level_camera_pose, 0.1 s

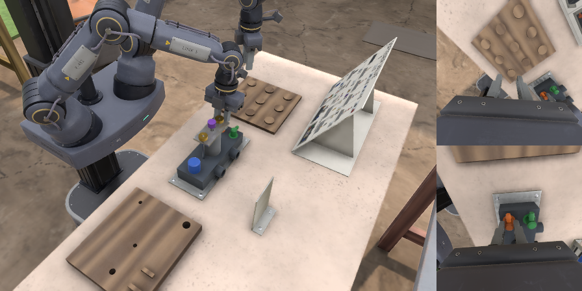R 17 734 770, -9 98 -15, 85 -1 -52, 18. L 102 631 954, 0 100 0, 22 0 -98, 31. Base. Camera 806, 1 73 68, 100 -1 0
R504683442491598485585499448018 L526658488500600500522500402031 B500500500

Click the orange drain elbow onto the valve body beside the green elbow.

R504684442491598485585500448008
